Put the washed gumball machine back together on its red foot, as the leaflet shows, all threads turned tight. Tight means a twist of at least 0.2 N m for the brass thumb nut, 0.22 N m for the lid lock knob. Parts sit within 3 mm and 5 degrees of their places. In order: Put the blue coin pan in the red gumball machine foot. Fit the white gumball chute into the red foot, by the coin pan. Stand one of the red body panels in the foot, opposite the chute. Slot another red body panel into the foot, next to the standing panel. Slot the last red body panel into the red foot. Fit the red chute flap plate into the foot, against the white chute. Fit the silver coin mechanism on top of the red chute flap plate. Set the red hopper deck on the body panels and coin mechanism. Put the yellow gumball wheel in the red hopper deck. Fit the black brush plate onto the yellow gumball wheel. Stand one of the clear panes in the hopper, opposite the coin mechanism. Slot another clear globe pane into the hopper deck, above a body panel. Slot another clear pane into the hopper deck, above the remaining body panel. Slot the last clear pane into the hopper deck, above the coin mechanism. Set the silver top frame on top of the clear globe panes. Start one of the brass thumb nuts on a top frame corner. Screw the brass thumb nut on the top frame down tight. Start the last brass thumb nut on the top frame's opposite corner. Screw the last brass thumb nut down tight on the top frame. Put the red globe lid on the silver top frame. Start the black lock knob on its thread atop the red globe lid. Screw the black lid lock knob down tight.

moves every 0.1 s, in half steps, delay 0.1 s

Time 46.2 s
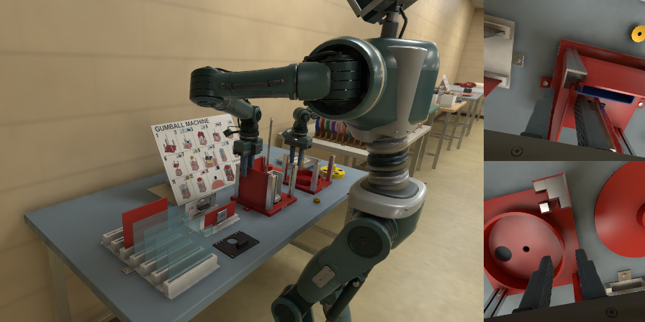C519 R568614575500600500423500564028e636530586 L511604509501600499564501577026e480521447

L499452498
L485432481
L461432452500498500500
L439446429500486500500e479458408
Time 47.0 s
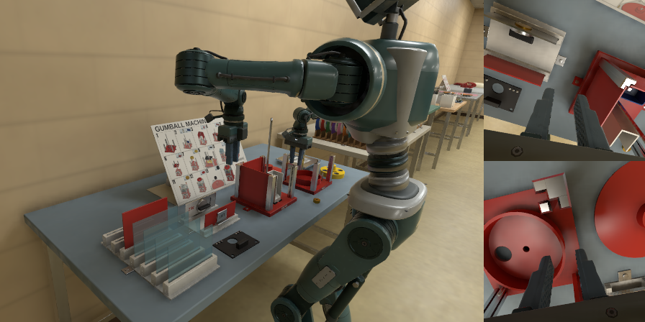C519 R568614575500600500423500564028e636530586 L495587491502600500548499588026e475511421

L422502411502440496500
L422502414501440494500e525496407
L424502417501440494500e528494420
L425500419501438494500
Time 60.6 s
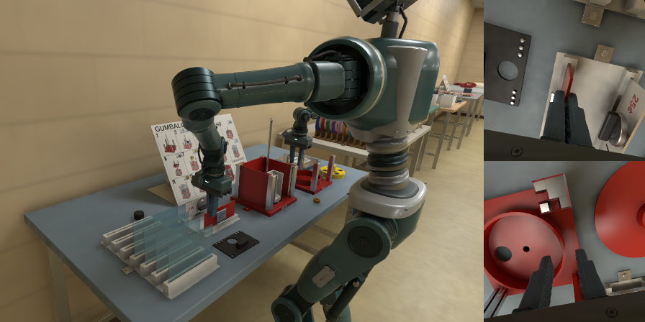C519 R568614575500600500423500564028e636530586 L485618460500600500424500565002e480519399

L513432510
L532412520
L548402530
L558398535e491464515
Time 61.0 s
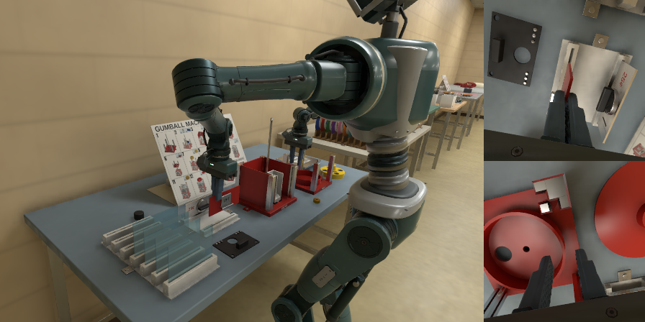C519 R568614575500600500423500564028e636530586 L489603463500600500424499564002e481515395

L563400542
L568404548
L571418561
L574442574499498498500
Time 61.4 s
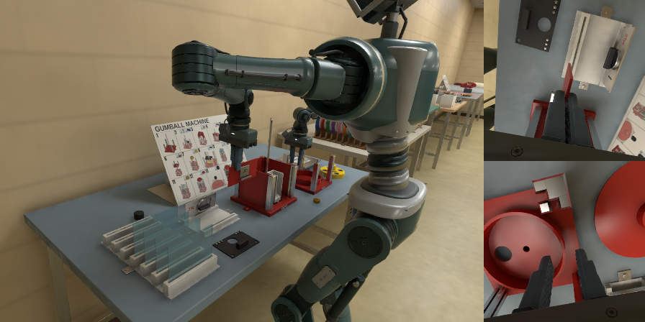C519 R568614575500600500423500564028e636530586 L502582472499600500423499564002e478508402

L580470585e487480629
L590496584e497492637
L594510573e509504630
L592518559e519512621
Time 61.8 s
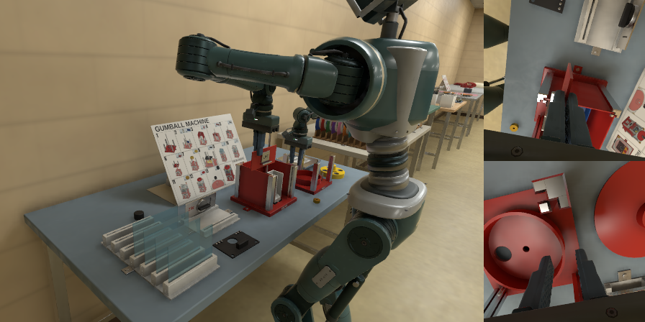C519 R568614575500600500423500564028e636530586 L520577489500600499423500564002e476504428

L581518545
L565514535
L541512521
L516504510
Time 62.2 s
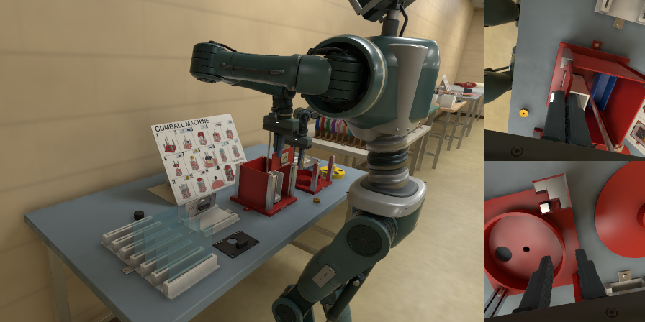C519 R568614575500600500423500564028e636529586 L536580498500600500423500564002e480507450

hold
hold
hold
L500504500
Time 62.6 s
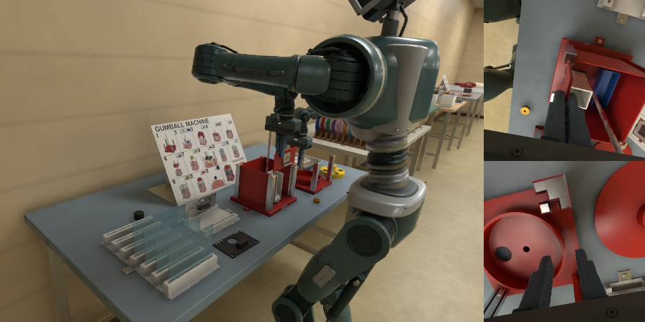C519 R568614575500600500423500564028e636529586 L537581499500600500423500564002e481507452

L500508500500502500500
L500514500
L500518500
L500520500
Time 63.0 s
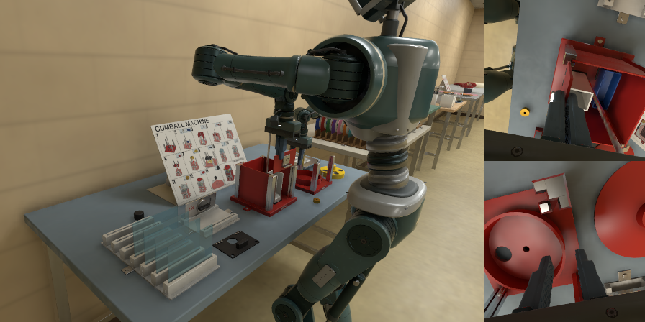C519 R568614575500600500423500564028e636529586 L537583499500600500423500564002e481508452

L500522500
L500536500
L498550501
L498562501
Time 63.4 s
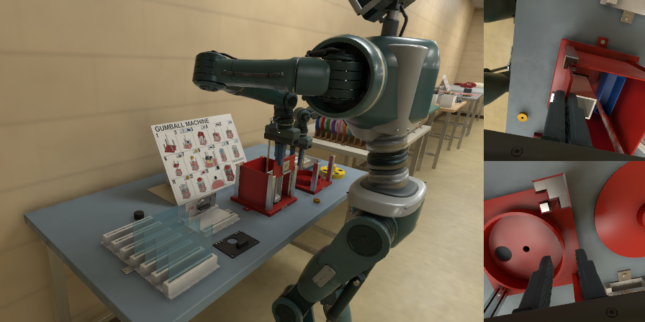C519 R568614575500600500423500564028e636529586 L537590499500600500423500564002e481512453

L500570500
L500576500
L498574501503500500500e511540507
L500566500
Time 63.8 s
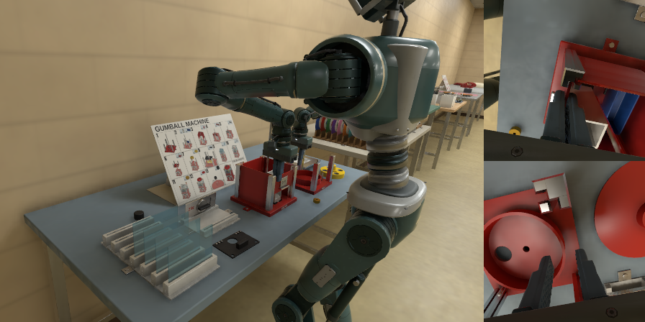C519 R568614575500600500423500564028e636529586 L537605499500600500423500564002e483521454

L500554500
L500538500
L500524500
L500512500
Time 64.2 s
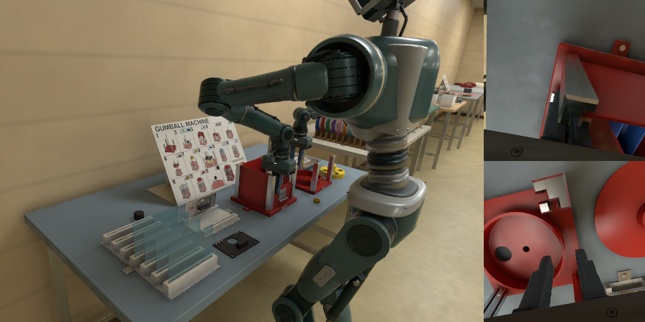C519 R568614575500600500423500564028e636529586 L537615499500600501423500564002e485528455

hold
hold
L499504498500500500524
hold
hold
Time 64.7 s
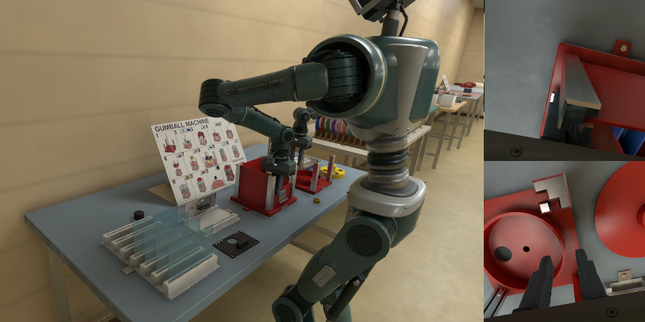C519 R568614575500600500423500564028e636529586 L537616499500600501423499564003e485529455

L500500500
hold
hold
L500482500
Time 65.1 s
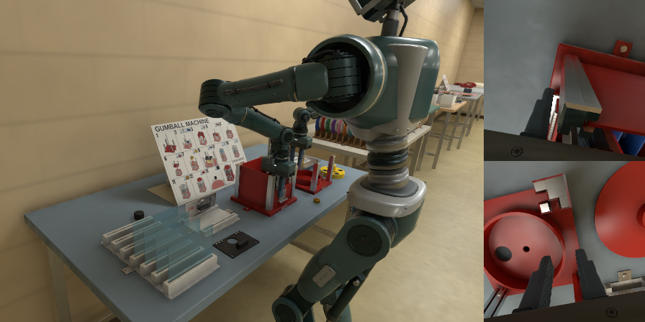C519 R568614575500600500423500564028e636529586 L537616499500600501423499564026e485529455

L500450500
L496418498
L491398495e481430487
L475394482
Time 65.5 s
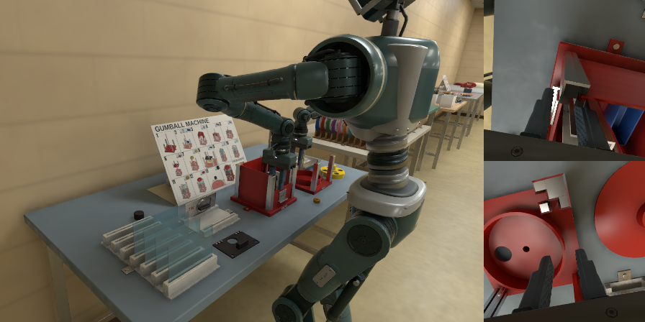C519 R568614575500600500423500564028e636529586 L537607499500600501423499564026e483523453

L452404467
L429432452
L409470443
L396502443
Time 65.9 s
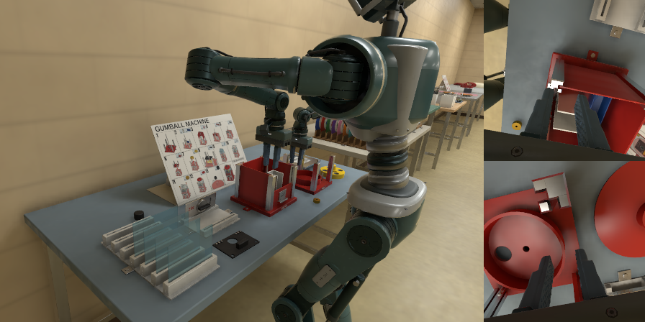C519 R568614575500600500423500564028e636529586 L527587493500600501423499564026e477509440

L391522450
L390532461e502502418
L388540468e505504437
L387544473e507510452
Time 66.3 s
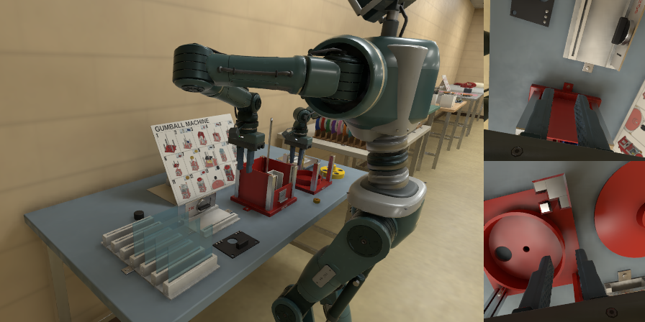C519 R568614575500600500423500564028e636529586 L505590482500600501423500564026e476509417

L390546476e505512465
L395544480
L404540484
L420534485
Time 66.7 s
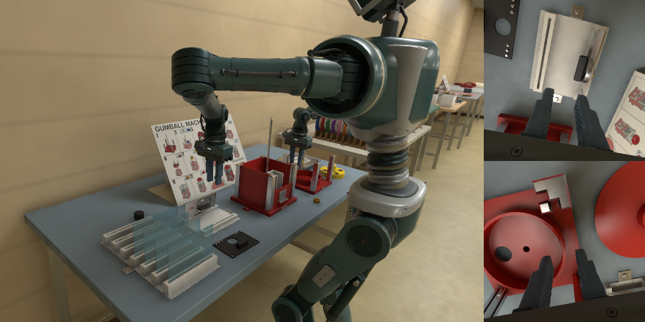C519 R568614575500600500423500564028e636529586 L481600477501600500423500564026e477511409

L439528488
L458518493
hold
hold
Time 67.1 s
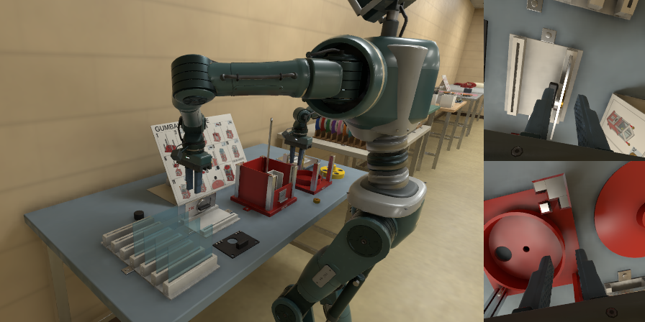C519 R568614575500600500423500564028e636529586 L468606474501600500423500564026e477514409

hold
hold
L500522500500498500500
L501542502
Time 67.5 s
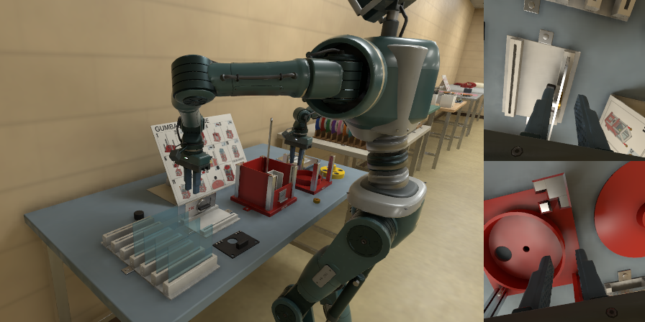C519 R568614575500600500423500564028e636529586 L467606474500600500423500564026e477514409

L501554502
L500550503
L500544500e500516518
L500534500
